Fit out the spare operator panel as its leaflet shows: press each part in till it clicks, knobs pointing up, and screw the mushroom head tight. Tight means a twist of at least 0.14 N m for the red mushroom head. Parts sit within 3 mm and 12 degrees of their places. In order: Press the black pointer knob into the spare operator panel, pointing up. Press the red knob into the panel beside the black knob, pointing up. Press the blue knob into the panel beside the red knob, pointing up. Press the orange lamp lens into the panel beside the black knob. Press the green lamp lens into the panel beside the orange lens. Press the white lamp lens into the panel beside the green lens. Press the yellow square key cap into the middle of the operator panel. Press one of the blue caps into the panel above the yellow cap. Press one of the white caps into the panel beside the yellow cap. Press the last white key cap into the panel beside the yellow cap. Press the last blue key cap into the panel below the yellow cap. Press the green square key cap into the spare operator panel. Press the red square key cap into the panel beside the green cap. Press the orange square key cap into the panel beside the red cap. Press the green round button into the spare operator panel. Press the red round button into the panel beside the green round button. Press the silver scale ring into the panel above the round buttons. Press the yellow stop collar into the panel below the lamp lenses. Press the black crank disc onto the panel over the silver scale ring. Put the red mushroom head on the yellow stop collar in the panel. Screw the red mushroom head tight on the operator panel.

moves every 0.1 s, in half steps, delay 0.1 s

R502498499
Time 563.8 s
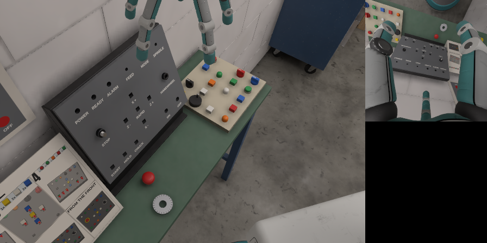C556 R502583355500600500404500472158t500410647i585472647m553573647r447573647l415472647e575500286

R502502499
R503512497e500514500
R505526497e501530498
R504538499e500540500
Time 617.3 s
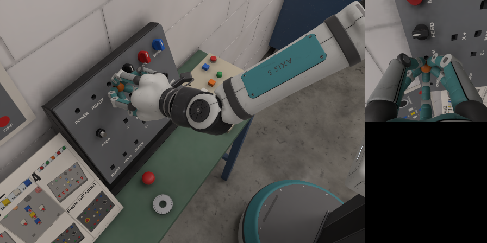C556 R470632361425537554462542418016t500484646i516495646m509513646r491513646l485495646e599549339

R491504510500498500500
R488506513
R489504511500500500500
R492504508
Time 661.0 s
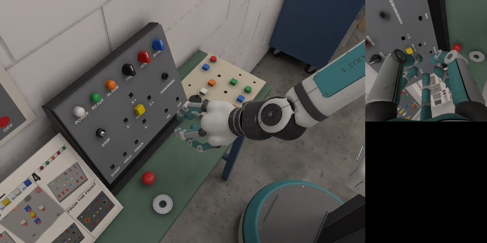C556 R513652348439571534468518407034t500475646i524492646m515520646r485520647l476492647e623535341

R579502499481502470500
R577510515481502470500
R574518531482502468500
R568524546482502468500
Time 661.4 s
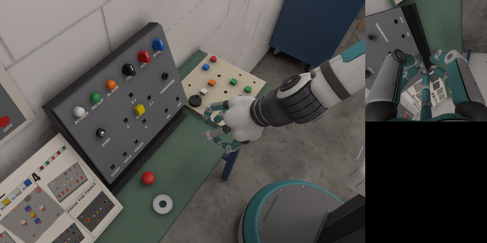C556 R528654349454585526470513405034t500475646i524492646m515521646r485520647l476492647e632533343

R561530556480502467500
R556534569480502467500
R550538576480502467500
R545542583482502468500
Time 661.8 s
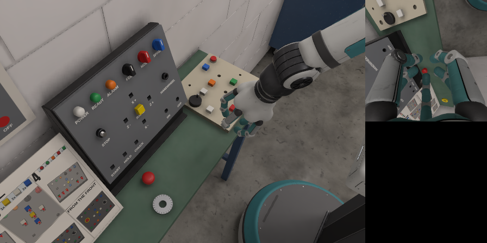C556 R542661362476596514471506405034t500475646i524492646m515521646r485520647l476492647e633532348

R544544589484502469500
R539544592485502473500
R535546593489502480500
R532548594494500490500
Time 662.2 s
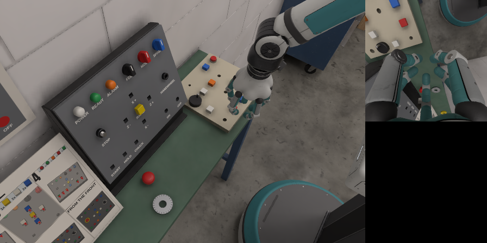C556 R552672383499600500470500405034t500475646i524492646m515521646r485520647l476492647e620537359

R532548594
R530550593
R525552590
R521552583
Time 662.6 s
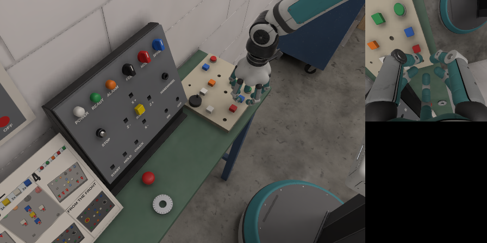C556 R557682401500600499470499405034t500475646i524492646m515521646r485520647l476492647e615541368

R516550571
R511544549
R508534529
R505518512
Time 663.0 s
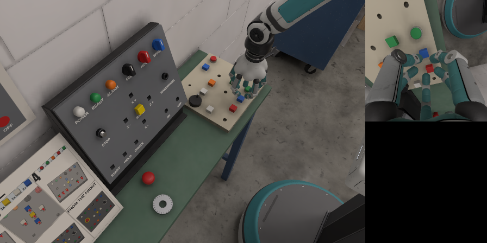C556 R559693415500600499470499405034t500475646i524492646m515521646r485520647l476492647e610548379

hold
hold
hold
R502516501
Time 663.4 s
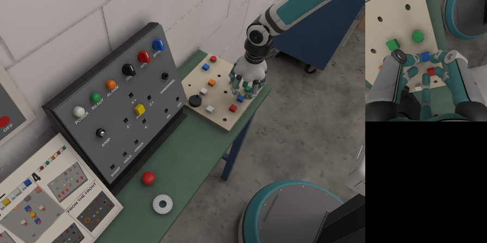C556 R560695415500600500470500405034t500475646i524492646m515521646r485520647l476492647e609550380

R502532501
R502540501
R502538501
R504528499
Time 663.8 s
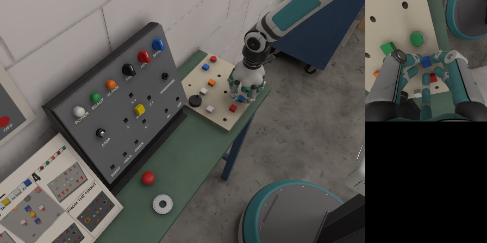C556 R559702416500600500470500405034t500475646i524492646m515521646r485520647l476492647e606553383

R504516499
R502506501
R502502501
hold
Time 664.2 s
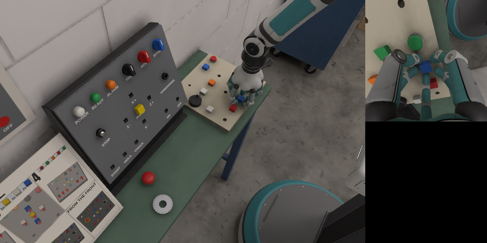C556 R560705416500600500470500405034t500475646i524492646m515521646r485520647l476492647e603556384

hold
Rt500501501i500500501m500499501r501498500l502501500
Rt500504501i496501501m498496501r503495500l505502500
Rt500508500i493502500m495493500r503495500l508503500
Rt500506500i495502500m496495500r503496500l505502500
Rt500506500i494502500m496495500r504495500l505502500
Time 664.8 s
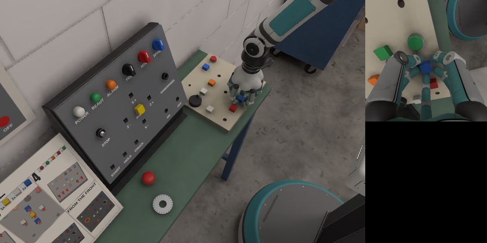C556 R560705416500600500470500405027t500479647i521493647m513518647r487517647l480493647e603556384

Rt500501499i498500499m498498499r501498499l503501499
Rt500507496i490503495m493491494r506492495l510503494
Rt500512493i483505490m489485489r510486490l518506489
Rt500515491i480506487m487482486r512483487l522507486
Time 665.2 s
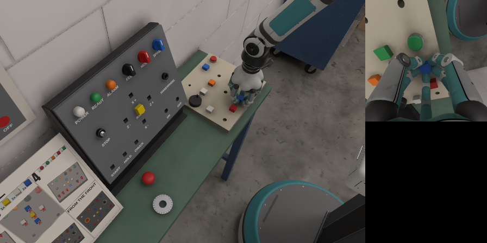C556 R560705416500600500470500405020t500482647i518495647m511514647r489514647l482494647e603556384

hold
Ri482505489m487485488
Ri482504489
hold
R502494501
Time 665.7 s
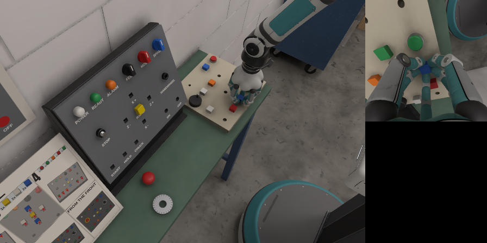C556 R560705416500600500470500405018t500483646i516496645m510513646r490514646l483495646e603556384

R502476499
R503454497
R502434484
R500422469501500498500
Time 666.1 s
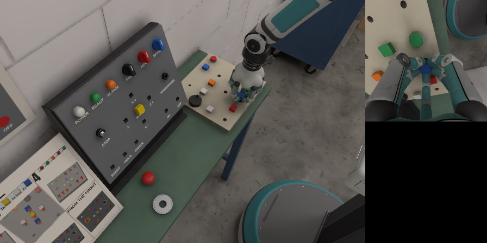C556 R560700415500600500470500405018t500483646i516496645m510513646r490514646l483495646e606553382

R496416455i482503490m487486489
R491416443500500500500
R485420436501500502500
R479424432503500505500
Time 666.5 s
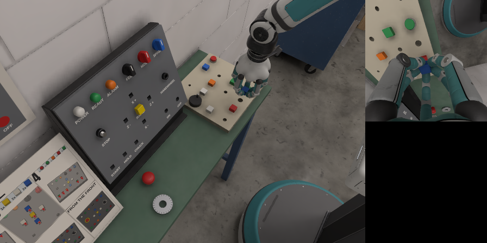C556 R558683406500600501470501405018t500483646i516495645m510513646r490514646l483495646e615543371

R474428430509500513500
R467430431514500523500
R463436430517500528500i482502490m486487489r510483488l522506486
R459440431517500528500
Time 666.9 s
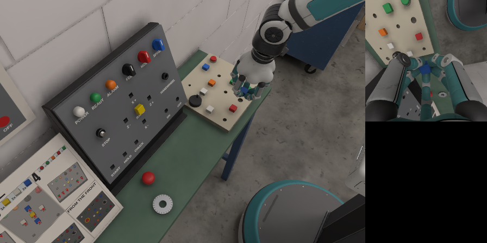C556 R552667391490599508470505405018t500483646i516495646m510513646r490514646l483495646e627535358

R454446435519500528500
R450452441519500528500
R448460448519500528500
R446464454519500528500
